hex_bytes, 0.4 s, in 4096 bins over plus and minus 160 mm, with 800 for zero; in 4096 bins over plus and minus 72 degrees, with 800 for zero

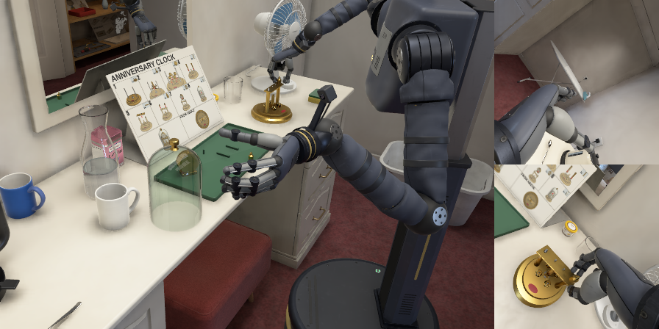R 161 626 1732, 0 100 0, -97 0 23, 24, tips 15 27 124, 24 67 125, 6 66 125, -10 40 66, -21 39 60. L -12 372 671, -99 -12 -11, -10 -10 99, 96, tips 15 12 123, 21 -106 124, 4 -106 125, -13 -107 122, -28 -104 102. Camera 762, 3 51 86, 100 -5 0

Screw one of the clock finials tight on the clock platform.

7F77FB7FB8027FC677BF2800800800800800800800800800800800800800800800800800800800800800000800800800800800800800800800800800800800800800
